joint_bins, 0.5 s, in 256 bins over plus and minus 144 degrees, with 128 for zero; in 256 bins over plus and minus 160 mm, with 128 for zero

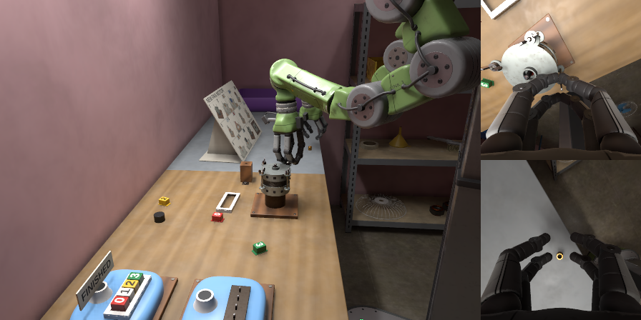R joints 22 12 10 77 122 116 -56, 477 -452 68, -5 -34 -94, -99 13 0, 30, tips 18 -23 146, 18 23 146, -18 23 146, -18 -23 146. L joints -25 -38 83 57 130 137 -127, 373 53 147, -10 1 -100, -19 -98 0, 0, tips 19 2 144, 18 -9 146, -18 -4 145, -18 4 145. Torso joints 809. Base. Camera -29 1009 563, 48 -79 -37, -86 -51 -4

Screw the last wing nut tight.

128 128 128 128 128 128 128 61 128 128 128 128 128 128 128 128 128 128 128 128 126 127 131 126 126 126 96 0 129 159 154 128 84 175 128 88 173 128 168 173 127 128 128 128
